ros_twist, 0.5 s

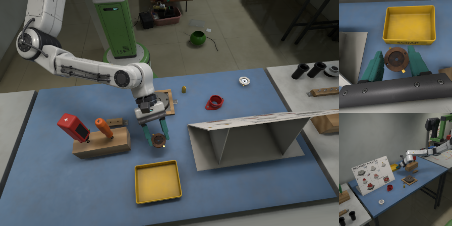R 885 217 93, 71 17 -68, 24 -97 1, 50. Base. Camera 1116 232 638, -52 6 -85, 12 99 -1

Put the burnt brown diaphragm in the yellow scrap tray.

twist: {linear: {x: 0.194, y: -0.030, z: -0.027}, angular: {x: 0.00, y: -0.02, z: -0.71}}
gripper: {position: 0.041}
cmd_vel: {linear: {x: 0.000, y: 0.000}, angular: {z: 0.000}}
